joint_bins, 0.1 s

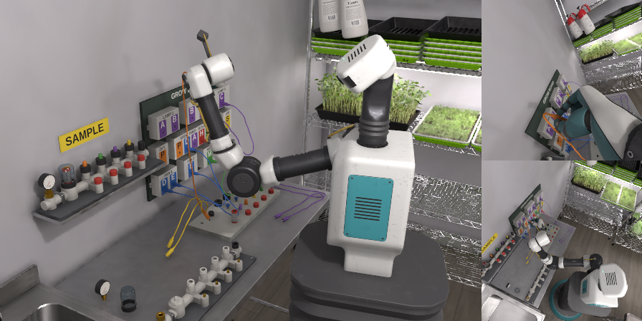R joints 65 -6 95 -61 -100 91, 541 -348 571, 83 -31 -46, -35 -94 -1, 0, tips 16 36 124, 16 56 125, 6 45 62, -10 43 56, -22 42 51. Torso joints 430. Base. Camera -1 1101 975, 24 -88 -40, -97 -26 0

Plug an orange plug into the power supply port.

138 122 118 120 129 130 0 128 128 128 128 128 128 128 128 128 128 128 128 128 128 128 128 128 128 128
